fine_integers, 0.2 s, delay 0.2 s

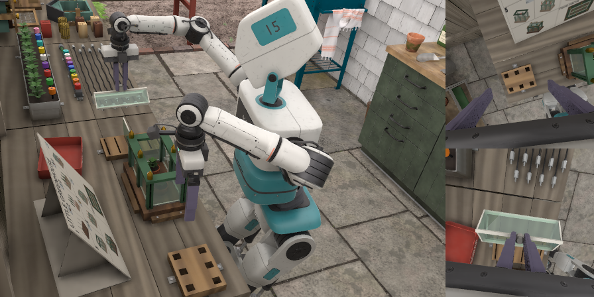R 525 -401 203, 0 0 -100, -99 -17 0, 18. L 413 357 297, 0 0 -100, 0 -100 0, 128. Base. Camera 614 1207 1079, -26 -77 -58, -96 24 11
52504,-40114,20269,23962,-20267,47,1781,41316,35707,29740,-31414,-5,-11,12800,0,0,0

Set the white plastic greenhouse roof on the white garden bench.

52635,-41115,10914,23937,-20317,9,0,41316,35698,29723,-31411,-8,-10,12800,-1,0,3
